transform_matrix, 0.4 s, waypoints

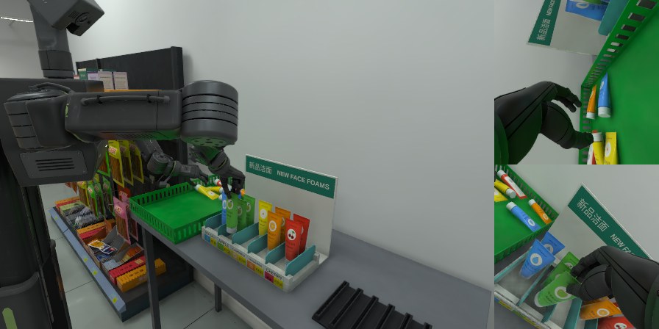R 476 -28 197, 3 2 -100, 90 44 4, 3, tips 13 32 105, 20 48 105, 5 48 105, -9 35 48, -18 35 43. L 433 316 120, 51 44 -74, -83 49 -28, 44, tips 13 -11 105, 20 -68 106, 6 -68 106, -9 -34 55, -18 -33 50. Base. Camera 253 -796 535, 32 90 -28, 94 -33 1
right matrix: -0.442 0.896 0.035 0.476 0.897 0.441 0.020 -0.028 0.002 0.040 -0.999 0.197; gripper: 0.003; thumb: 0.013 0.032 0.105; index: 0.020 0.048 0.105; middle: 0.005 0.048 0.105; ring: -0.009 0.035 0.048; little: -0.018 0.035 0.043
left matrix: -0.244 -0.827 0.506 0.433 -0.755 0.490 0.436 0.316 -0.609 -0.275 -0.744 0.120; gripper: 0.044; thumb: 0.013 -0.011 0.105; index: 0.020 -0.068 0.106; middle: 0.006 -0.068 0.106; ring: -0.009 -0.034 0.055; little: -0.018 -0.033 0.050
base: 0.000 0.000 0.000

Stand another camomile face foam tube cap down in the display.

right matrix: -0.442 0.896 0.038 0.478 0.897 0.441 0.022 -0.026 0.003 0.044 -0.999 0.196; gripper: 0.000; thumb: 0.014 0.047 0.099; index: 0.019 0.041 0.103; middle: 0.004 0.040 0.102; ring: -0.009 0.035 0.047
left matrix: 0.024 -0.972 0.233 0.451 -0.922 0.069 0.380 0.380 -0.385 -0.224 -0.895 0.105
